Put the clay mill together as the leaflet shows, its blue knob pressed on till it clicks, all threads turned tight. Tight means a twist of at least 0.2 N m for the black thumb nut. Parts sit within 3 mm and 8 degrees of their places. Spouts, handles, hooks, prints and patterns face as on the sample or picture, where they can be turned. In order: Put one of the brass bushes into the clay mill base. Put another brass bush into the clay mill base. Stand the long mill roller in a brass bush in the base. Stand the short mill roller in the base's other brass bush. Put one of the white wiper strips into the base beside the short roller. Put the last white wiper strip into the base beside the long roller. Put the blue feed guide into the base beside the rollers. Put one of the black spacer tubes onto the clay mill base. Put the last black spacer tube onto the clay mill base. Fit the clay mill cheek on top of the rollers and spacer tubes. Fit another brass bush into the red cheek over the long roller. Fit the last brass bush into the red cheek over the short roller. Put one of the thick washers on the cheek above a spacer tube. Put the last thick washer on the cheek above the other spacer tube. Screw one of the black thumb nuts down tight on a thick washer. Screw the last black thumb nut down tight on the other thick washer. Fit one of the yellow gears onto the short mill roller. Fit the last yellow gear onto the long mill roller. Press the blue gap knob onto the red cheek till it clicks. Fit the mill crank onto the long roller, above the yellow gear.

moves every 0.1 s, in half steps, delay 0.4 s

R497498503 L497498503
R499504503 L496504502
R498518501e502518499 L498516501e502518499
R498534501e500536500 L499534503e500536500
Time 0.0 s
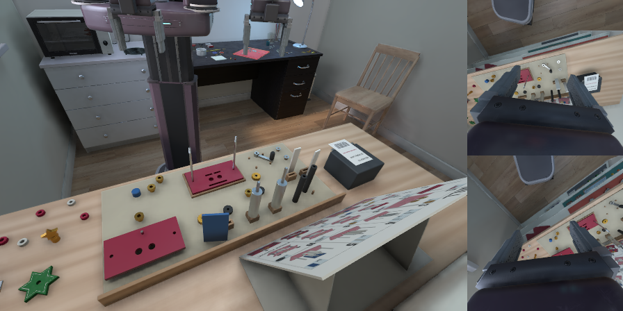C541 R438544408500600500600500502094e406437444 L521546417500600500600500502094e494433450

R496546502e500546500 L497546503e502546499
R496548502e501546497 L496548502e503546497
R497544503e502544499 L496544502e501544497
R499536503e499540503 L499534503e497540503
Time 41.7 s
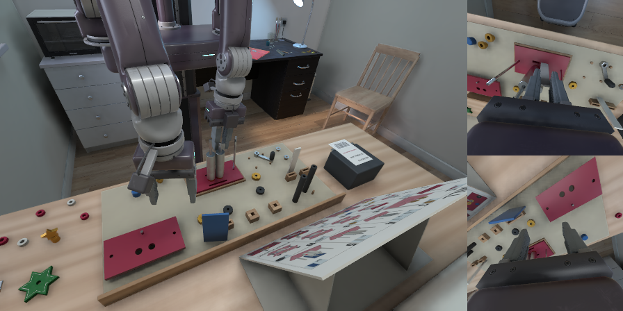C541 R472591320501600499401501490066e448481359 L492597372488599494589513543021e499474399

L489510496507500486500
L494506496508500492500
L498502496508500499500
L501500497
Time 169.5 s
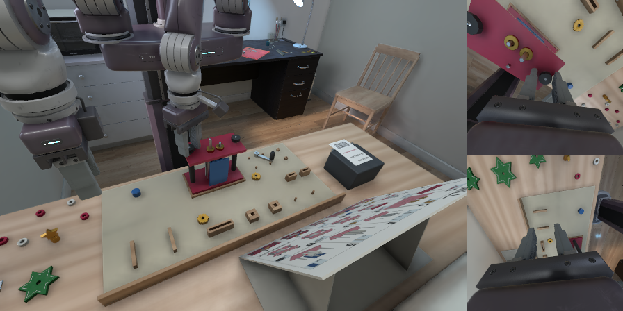C541 R444568308500600500453501588037e429467360 L473590358499600500452500412032e483475397

L500498504500388500500
L500498504500388500500
L501498502500386500500
L501500502501390502500
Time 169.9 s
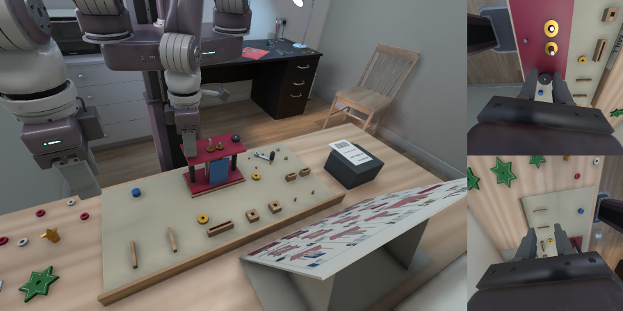C541 R444568308500600500453501588037e429467360 L474590358500600500533500406032e483475397

L501500502501390502500
L502498504500388500500
L502496504500388500500
L502498504500388500500
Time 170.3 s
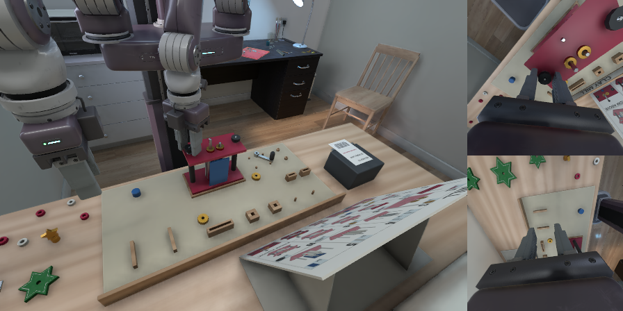C541 R444568308500600499453501588037e429467360 L473590358500600500592500462032e483475397

L501498502500388500500
L499498503500388500500
L499498503501388502500
L502498504501388502500
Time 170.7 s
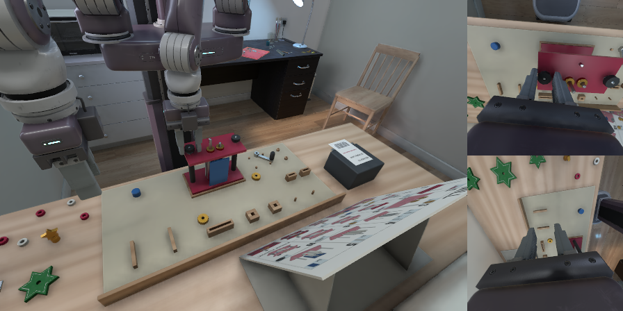C541 R444568308500600500453501588037e429467360 L473590358500600500590500543032e483475397

L502498504500388500500
L501498502500388500500
L501498502500394500500
L502498504500434500500
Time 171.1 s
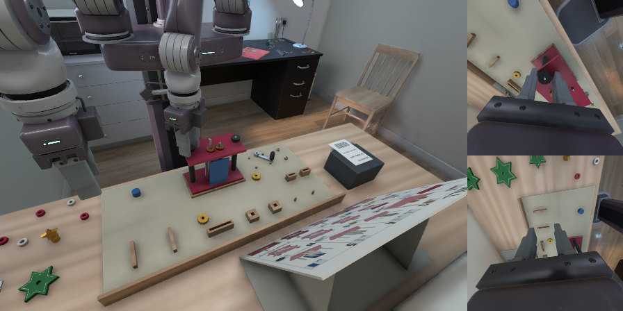C541 R444568308500600500453501588037e429467360 L473590358499600500529500596032e483475397

L502500504500476500500
hold
L501498502
hold
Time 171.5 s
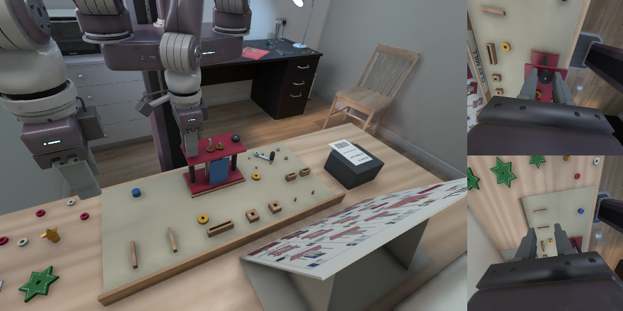C541 R444568308500600499453501588037e429467360 L473590358499600500453499588032e483475397

hold
L502498504500528500468
L502498504500558500500
L501498502500584500500
L499498503498602501500
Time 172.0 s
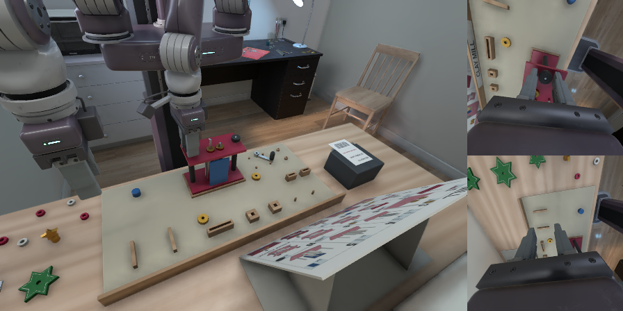C541 R444568308500600500453501588037e429467360 L473590358499600500450499586032e483475397

L499498503498610501500
L502498504500610500500
L502498504500612500500
L502498504498612501500
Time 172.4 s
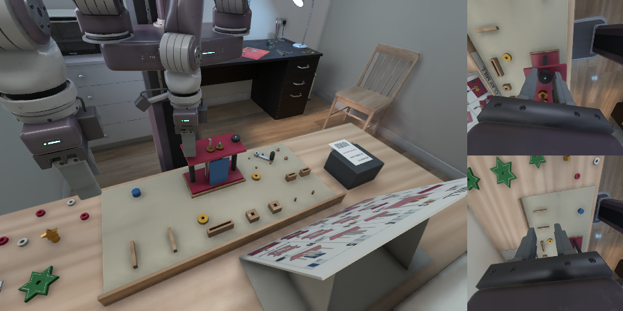C541 R444568308500600499453501588037e429467360 L473590358500600501496499600032e483475397

L502498504498612501500
L502498504498612501500
L502498504498612501500
L502498504498614501500
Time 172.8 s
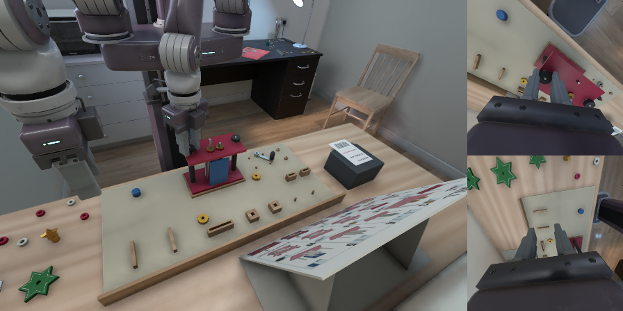C541 R444568308500600500453501588037e429467360 L473590358499600501571500571025e483475397

L502498505498612501500
L502498505498612501500
L502498505500614500500
L504498505499612498500
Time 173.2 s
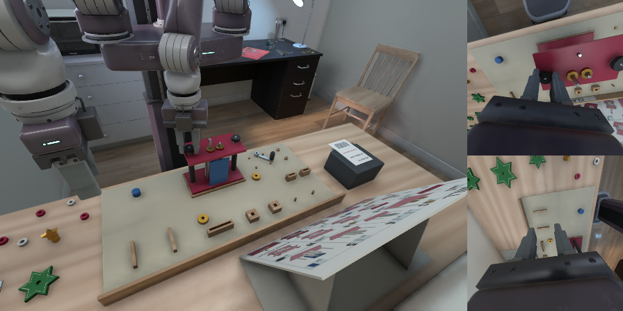C541 R444568308500600500453501588037e429467360 L473590358499600501600501495025e483476397

L504498505499612498500
L504498505499612498500
L503498503497612499500
L503498503498612501500
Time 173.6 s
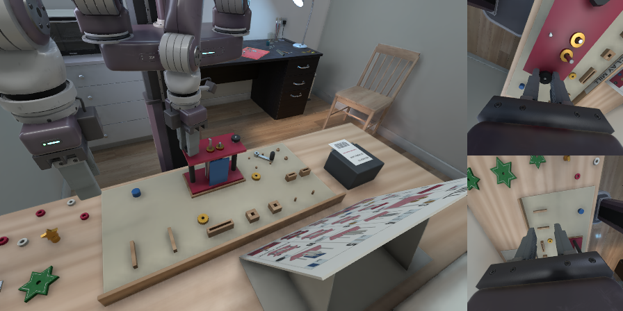C541 R444568308500600500453501588037e429467360 L473590358499600500563501422025e483475397

L503498503498612501500
L503498503497610499500
L503498503497610499500
L503498503498612501500
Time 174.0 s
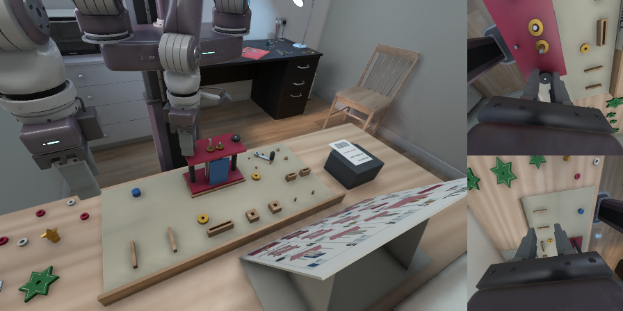C541 R444568308500600500453501588037e429467360 L473590358499600501484501401025e483476397

L503498503498614501500
L503498503498604501500
L503498501498566501500
L503498501498524501500
